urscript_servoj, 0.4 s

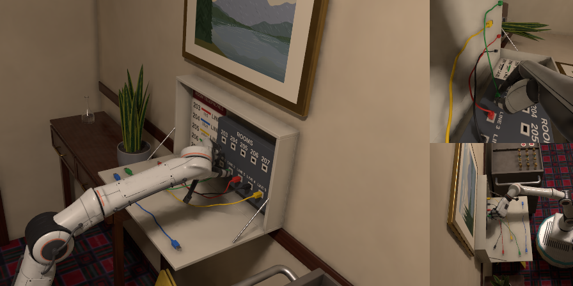R joints -16 13 65 33 68 -145, 703 336 104, 80 30 -52, -35 94 0, 0, tips 22 50 176, 23 80 178, 9 64 89, -15 61 80, -31 60 72. Torso joints 189. Base. Camera 298 -845 821, 27 86 -44, 96 -26 7
servoj([-0.2710, 0.2288, 1.1405, 0.5699, 1.1839, -2.5358])
rq_move(254)
set_thumb([0.022, 0.050, 0.176])
set_index([0.023, 0.080, 0.178])
set_middle([0.009, 0.064, 0.089])
set_ring([-0.015, 0.061, 0.080])
set_little([-0.031, 0.060, 0.072])
set_torso([0.189])
set_base([0.000, 0.000, 0.0000])

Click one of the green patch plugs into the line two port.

servoj([-0.2704, 0.2682, 1.0908, 0.5633, 1.1910, -2.5300])
rq_move(255)
set_thumb([0.027, 0.082, 0.163])
set_index([0.029, 0.049, 0.164])
set_middle([0.009, 0.064, 0.088])
set_ring([-0.015, 0.062, 0.079])
set_little([-0.030, 0.059, 0.073])
set_base([0.000, 0.000, -0.0001])
